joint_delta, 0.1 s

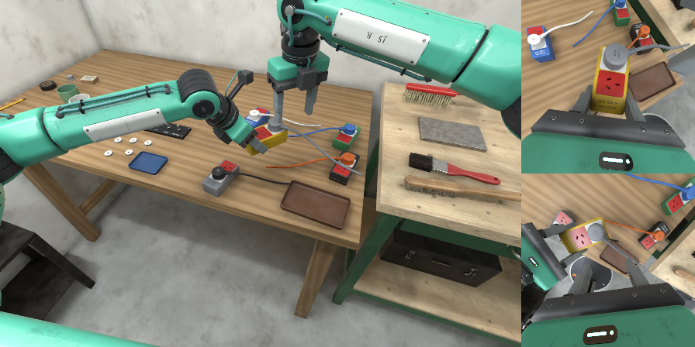R joints 100 10 -87 75 -83 97 -147, 635 30 246, 1 -1 -100, 54 -84 1, 64. L joints 78 46 -78 109 73 -61 17, 634 118 151, 40 -42 -81, -74 -68 -1, 55. Torso joints 636. Camera 135 15 577, 67 12 -73, 18 -98 0

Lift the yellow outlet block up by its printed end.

R504490492490510491488500 L508489505516537499456490
